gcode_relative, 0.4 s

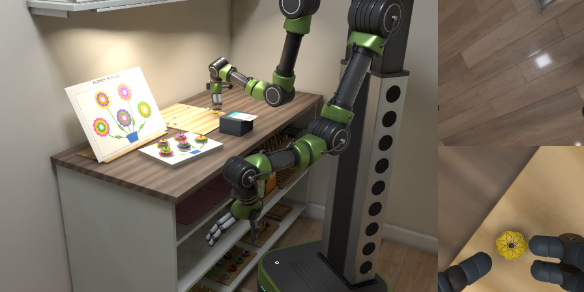R 257 -657 831, 0 -2 -100, 15 99 -2, 30, tips 0 -24 130, 12 23 131, -12 23 131. L 566 326 765, 32 -11 -94, -95 -7 -31, 126, tips 0 75 145, 12 -74 147, -12 -74 147. Base. Camera 1011 1373 1538, -33 -86 -39, -94 35 1

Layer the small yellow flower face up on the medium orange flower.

T1 G91 G1 X-0.3 Y0.5 Z-14.2
